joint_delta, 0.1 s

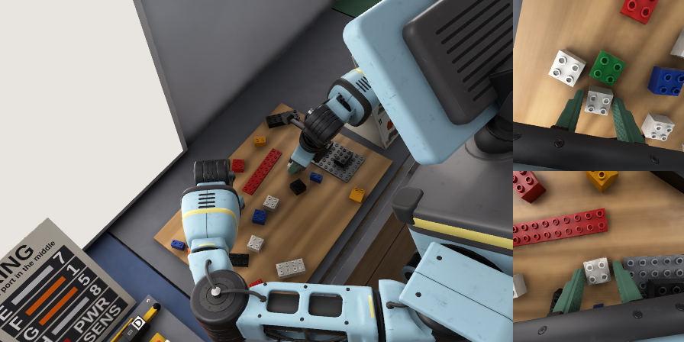R joints 103 21 -90 101 55 -81 73, 522 -35 755, 31 5 -95, 15 -99 0, 41. L joints 110 36 -93 84 -98 80 -27, 573 215 752, -1 1 -100, -97 -23 0, 42. Torso joints 346. Base. Camera 153 535 1741, 37 -41 -83, -79 -61 -6

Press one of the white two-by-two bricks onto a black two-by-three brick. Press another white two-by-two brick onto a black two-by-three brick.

R499500500500499501500500 B500500500
